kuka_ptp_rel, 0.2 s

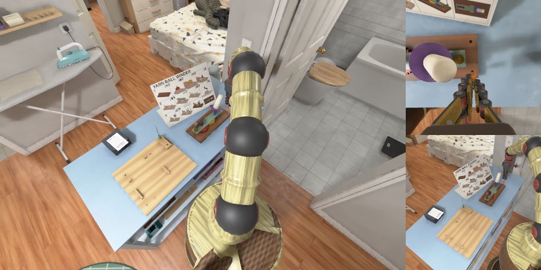R joints 49 43 24 61 0 53 -54, 507 -555 135, 0 1 -100, 8 -100 -1, 3. Torso joints 347. Base. Camera 31 134 967, 41 -38 -83, -68 -73 0

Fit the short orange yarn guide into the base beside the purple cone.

PTP_REL {A1 0.05, A2 0.25, A3 -0.02, A4 -0.16, A5 0.01, A6 -0.05, A7 -0.06}
GRIP(0.3)
